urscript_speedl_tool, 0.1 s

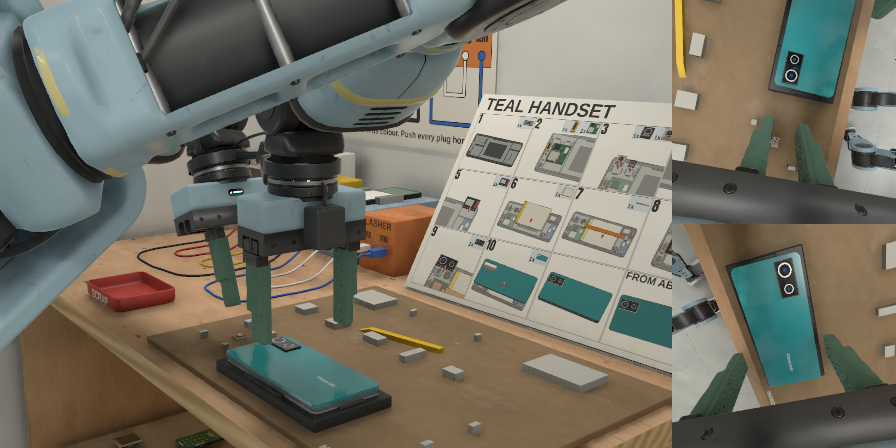R -30 243 708, 0 100 0, 81 0 59, 80. L -99 253 829, 21 93 -29, -80 -1 -60, 24. Base. Camera 1122, 0 21 98, 100 0 0

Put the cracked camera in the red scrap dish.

speedl(in_tool([-0.041, 0.003, -0.090, 0.00, 0.00, 0.00]), a=5) # right
rq_move(69) # right
speedl(in_tool([-0.072, -0.008, 0.023, -0.02, -0.60, -0.01]), a=5) # left
rq_move(199) # left
set_base([0.000, 0.000, 0.00])
